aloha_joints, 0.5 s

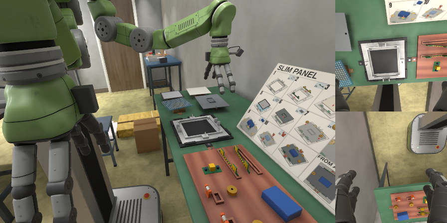R joints 72 -52 88 78 116 152 -45, 173 -474 228, 0 0 -100, 0 100 0, 126, tips 18 -74 147, 18 73 147, -18 73 147, -18 -73 147. L joints -27 12 48 48 127 139 -117, 529 -28 199, 0 0 -100, 0 -100 0, 126, tips 18 101 127, 18 -102 129, -18 -102 129, -18 102 129. Torso joints 829. Base. Camera 303 -667 411, 3 91 -42, 99 -7 -8
[-0.466, 0.216, 0.837, 0.840, 2.209, 2.430, -2.036, 1.00, 0.018, 0.101, 0.127, 0.018, -0.102, 0.129, -0.018, -0.102, 0.129, -0.018, 0.102, 0.129, 1.251, -0.902, 1.544, 1.353, 2.033, 2.654, -0.790, 1.00, 0.018, -0.074, 0.147, 0.018, 0.073, 0.147, -0.018, 0.073, 0.147, -0.018, -0.073, 0.147, 0.829, 0.000, 0.000, 0.000]

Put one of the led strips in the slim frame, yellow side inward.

[-0.327, 0.082, 0.876, 0.956, 2.176, 2.474, -1.729, 1.00, 0.018, 0.080, 0.141, 0.018, -0.075, 0.144, -0.018, -0.075, 0.144, -0.018, 0.075, 0.144, 1.095, -0.874, 1.390, 1.506, 1.996, 2.704, -0.512, 0.75, 0.018, -0.057, 0.147, 0.018, 0.052, 0.147, -0.018, 0.052, 0.147, -0.018, -0.052, 0.147, 0.827, 0.000, 0.000, 0.000]
